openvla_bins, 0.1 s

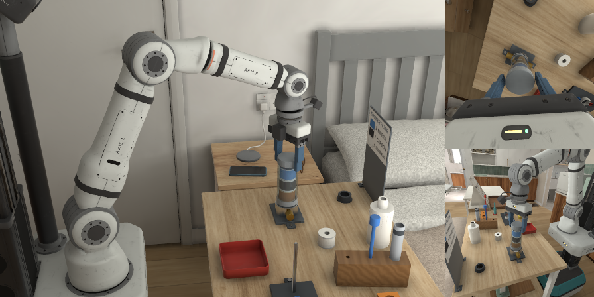R 174 34 1403, 3 89 45, 59 34 -73, 65. Camera 1612, -3 -89 -45

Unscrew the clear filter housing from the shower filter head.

128 128 128 128 129 129 105
